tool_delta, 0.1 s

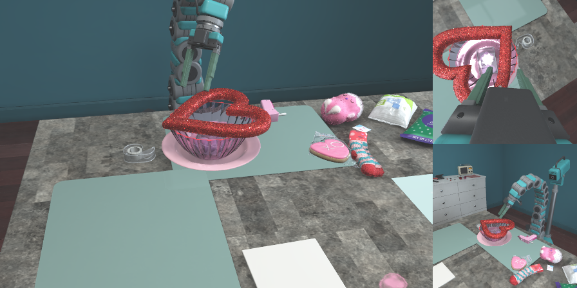R -51 482 1136, -22 83 -50, -91 1 42, 55. Camera 1393, 0 50 87, 100 -1 0

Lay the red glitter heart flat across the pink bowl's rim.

R502499459500500500525
